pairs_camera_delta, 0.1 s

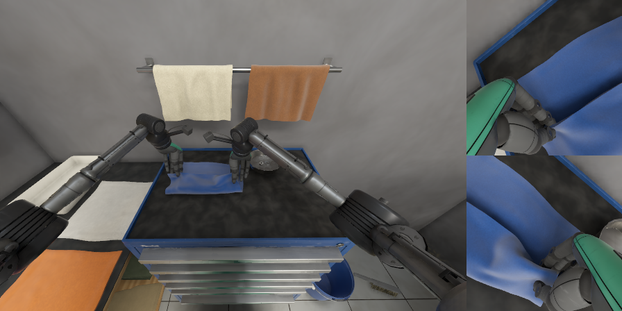R 4 90 582, -6 96 26, -1 -26 96, 3, tips 16 40 122, 21 57 124, 5 59 124, -12 55 121, -28 57 110. L -215 65 614, 7 96 26, -1 26 -96, 0, tips 15 -38 125, 21 -49 125, 5 -48 125, -12 -47 122, -28 -49 110. Base. Head 0 36. Camera 578, 0 -79 -61

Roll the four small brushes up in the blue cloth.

R: position x=+0 y=+0 z=+1 rotation rx=-0.5 ry=+0.0 rz=+0.0 grip=-3 thumb thumb_x=+0 thumb_y=+2 thumb_z=-1 index index_x=+0 index_y=-2 index_z=-1 middle middle_x=+0 middle_y=+0 middle_z=+0 ring ring_x=+0 ring_y=+0 ring_z=+0 little little_x=+0 little_y=+1 little_z=+0 | L: position x=+0 y=-1 z=+5 rotation rx=-0.6 ry=+0.0 rz=+0.0 grip=+1 thumb thumb_x=+3 thumb_y=-23 thumb_z=-9 index index_x=-2 index_y=+13 index_z=-6 middle middle_x=+0 middle_y=+5 middle_z=-3 ring ring_x=+0 ring_y=+0 ring_z=+0 little little_x=+0 little_y=+0 little_z=+0 | base forward=+0 left=+0 turn_left=+0.0 | head pan=-0.1 tilt=+0.0
